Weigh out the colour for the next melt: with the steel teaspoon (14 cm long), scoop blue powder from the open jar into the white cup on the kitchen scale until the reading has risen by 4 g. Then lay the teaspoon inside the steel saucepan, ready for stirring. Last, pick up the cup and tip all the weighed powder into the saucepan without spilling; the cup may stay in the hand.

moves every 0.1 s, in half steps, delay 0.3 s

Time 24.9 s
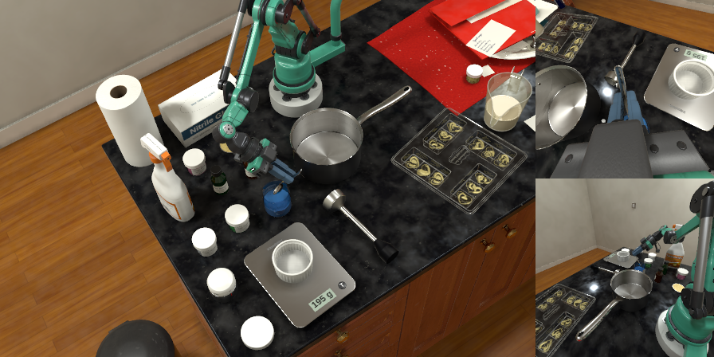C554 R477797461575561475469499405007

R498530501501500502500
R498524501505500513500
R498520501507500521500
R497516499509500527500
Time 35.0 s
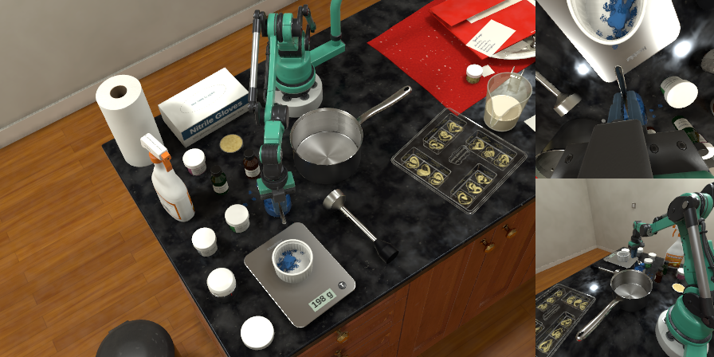C554 R469808448501600496402500479007

R500498500504500500500
hold
hold
hold
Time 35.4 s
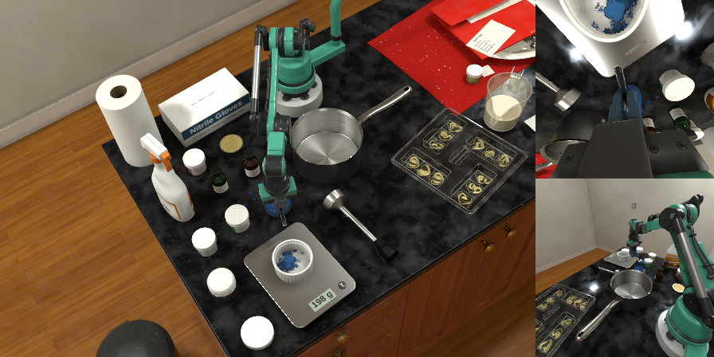C554 R470808448498600509402500479007

hold
hold
R508500492498492501500
R515500485497482503500
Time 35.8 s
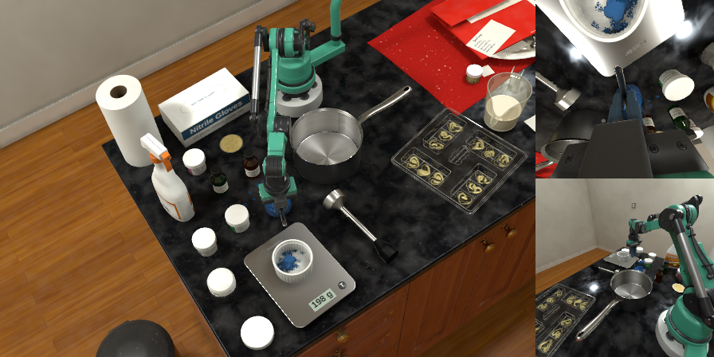C554 R470807448498600510402500479007

R526498474493468505500
R535496465492458506500
R542496460490450507500
R542496460490446507500
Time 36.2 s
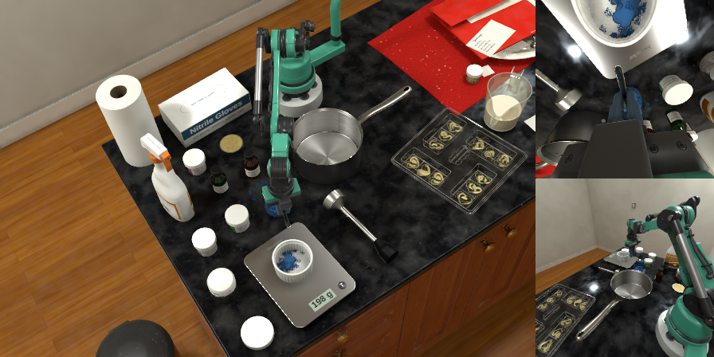C554 R472807446496600508404498471007

R539496464487446505500
R539496464486444504500
R538496466486444504500
R535498470487444501500
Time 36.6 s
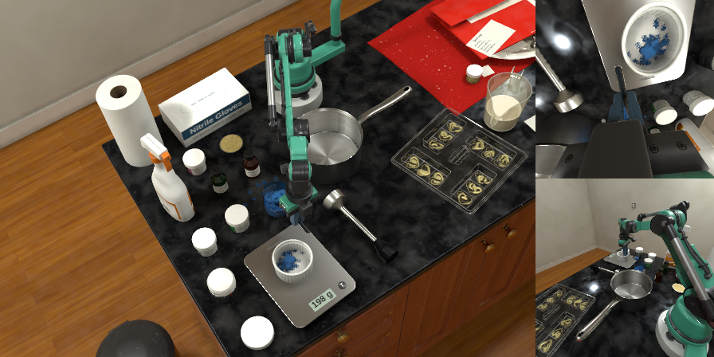C554 R480807438490600498421491440007

R533498471487444499500
R529498472487444499500
R526496474486444497500
R522498475487444495500
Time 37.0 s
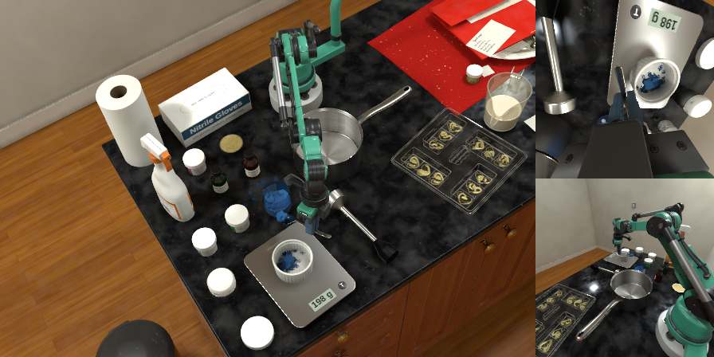C554 R488806432492599485450483415007

R517496478486448493500
R512496482484450487500
R504492494477454477500
R498488505473460466500
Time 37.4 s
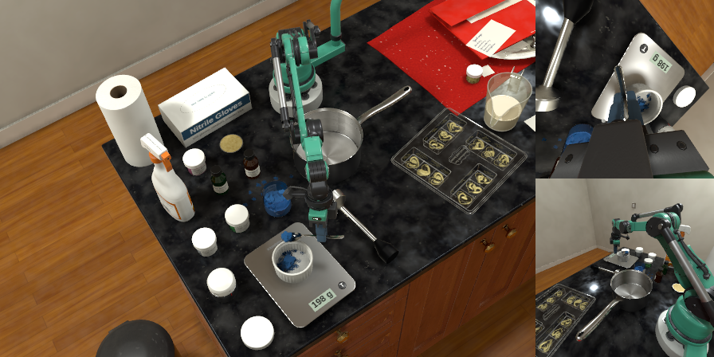C554 R493806426503597475487475404007

R490484513470468456500
R485482515473474446500
R480480515479480441500
R479482513485484439500
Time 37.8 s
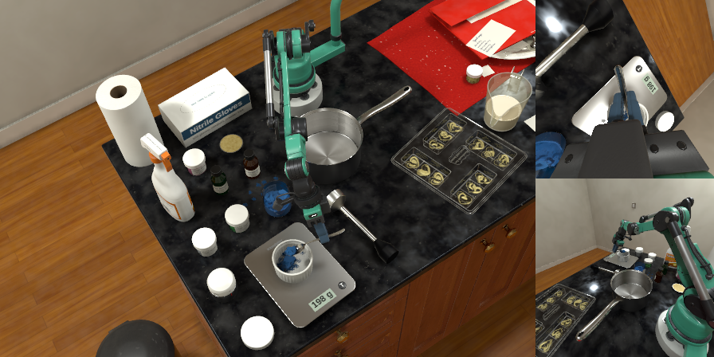C554 R493804426530588464510459409007

R477484508493486442500
R476484504497488442500
R476486499505492446500
R477490497510494452500
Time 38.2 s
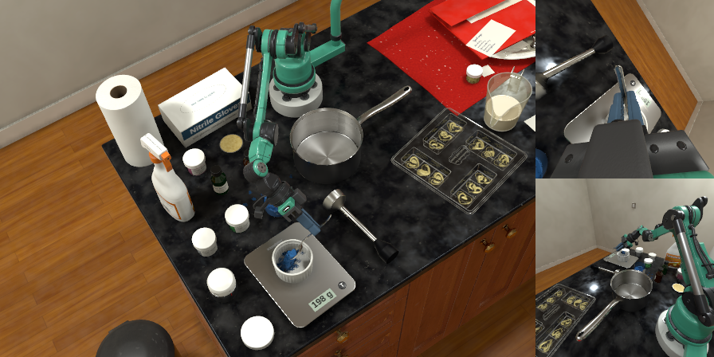C554 R489800429567562459501445417007

R483494496511496465500
R488496497510498476500
R495498498506500489500
hold
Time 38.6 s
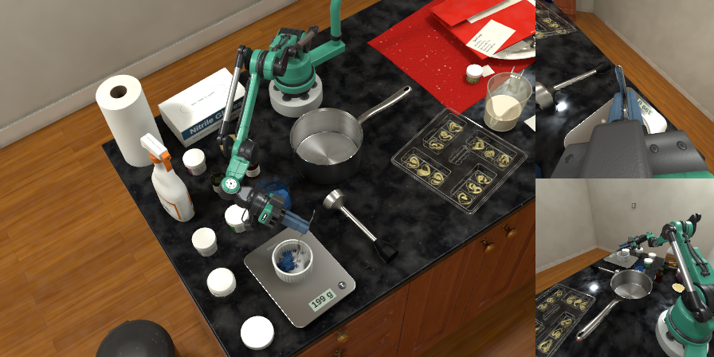C554 R484798428587536466487451414007

R502498504497492508500
R506498508491484519500
R513498514486478534500
R519500518485482546500
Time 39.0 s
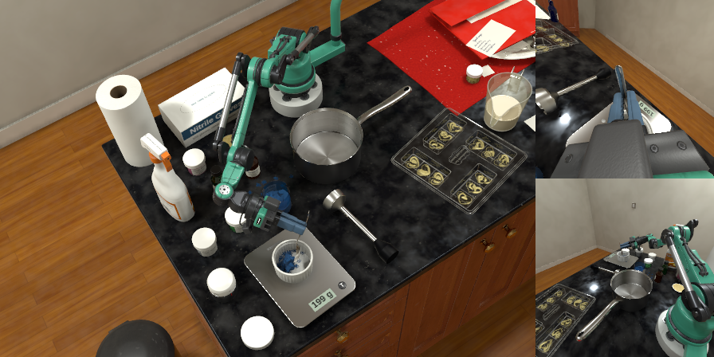C554 R483797428589531467484455412007

R525504518491498556500
R530508515497518560500
R533510510509532561500
R532512504518542562500
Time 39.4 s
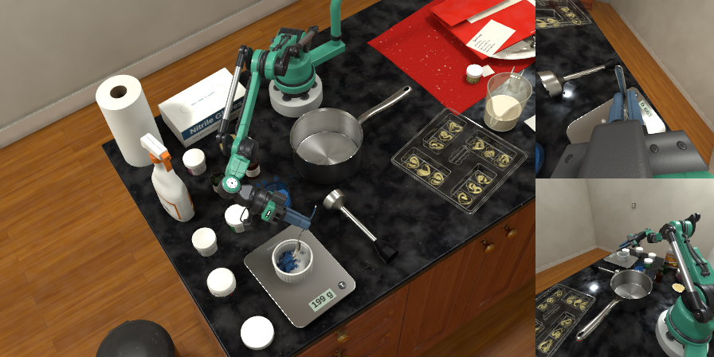C554 R486797431582551475508446416007

R526514495527546558500
R520512491533546551500
R512510493529536538500
R507506495521526524500
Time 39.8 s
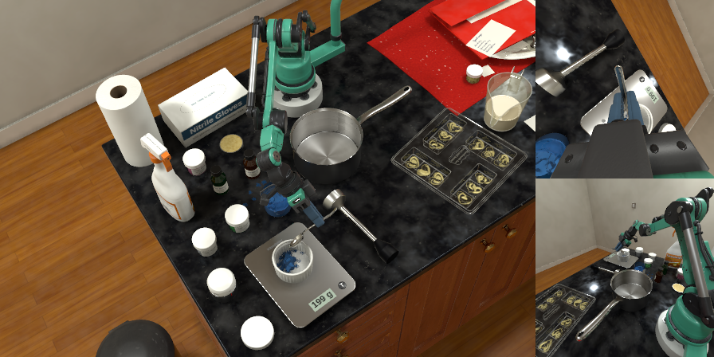C554 R493799433546582465509457410007

R501504497511514511500
hold
hold
hold
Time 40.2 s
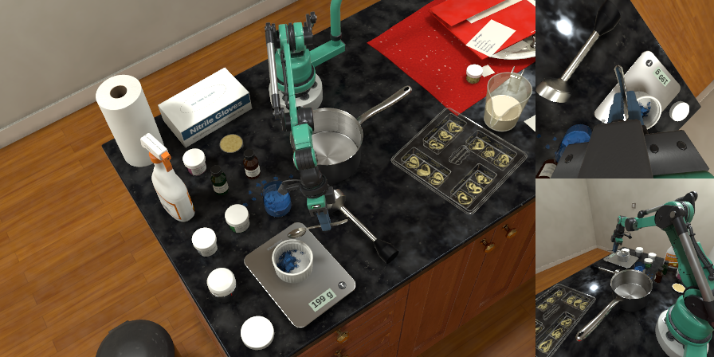C554 R495801431517595474495475403007

R503500512503506501500
R509498527503516503500
R514496548506528504500
R517496565509540505500
R517496580513548505500
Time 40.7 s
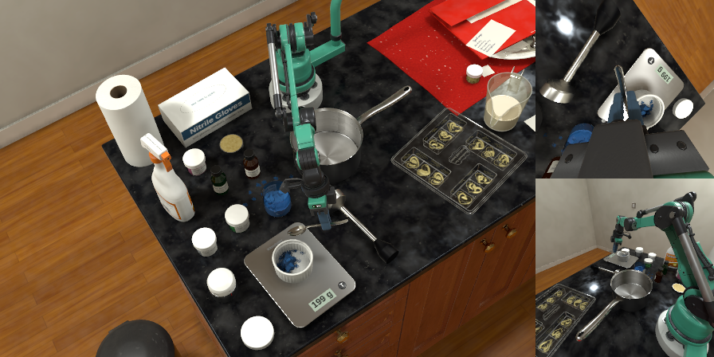C554 R495801433515596475491476403007

R516496584516550506500
R513496588515552505500
R511496591515554505500
R507496593516554502500
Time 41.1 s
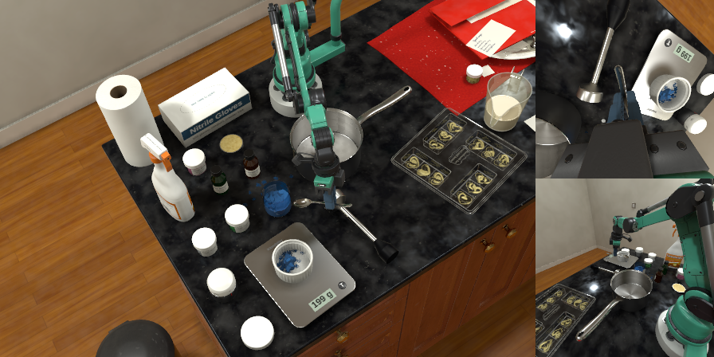C554 R499800447505598479465481408007

R506496591515552500500
R503494594514552498500
R502496597516552496500
R500500598516552496500
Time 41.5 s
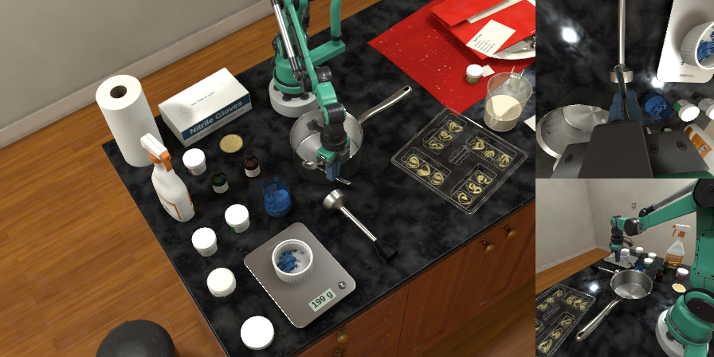C554 R500800465496599489434489426007

R499508590516548496500
R497528571514536496500
R499550548513524499500
R498572525512512502500
